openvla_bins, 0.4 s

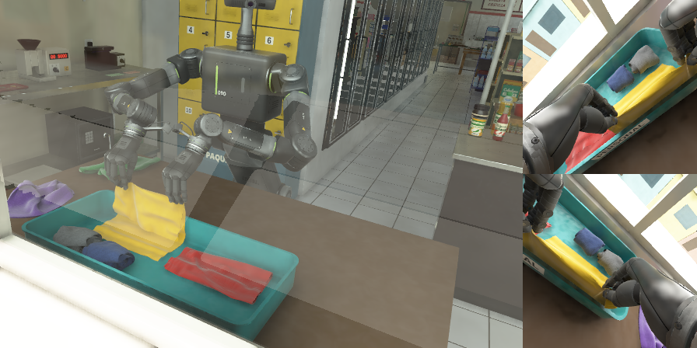R -404 30 1241, -10 94 34, -34 28 -90, 0, tips 15 41 125, 22 52 126, 2 47 125, -13 47 121, -28 48 109. L -242 67 1165, -12 93 34, 56 -22 80, 0, tips 15 -39 125, 21 -50 126, 5 -47 126, -13 -47 121, -28 -49 109. Base. Camera 1463, 9 -92 -38

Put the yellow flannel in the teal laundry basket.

130 131 132 130 128 127 1 128 128 128 128 128 128 128 128 128 128 128 128 128 128 128 129 130 132 129 128 127 0 128 128 128 128 128 128 128 128 128 128 128 128 128 128 128 128 128 128
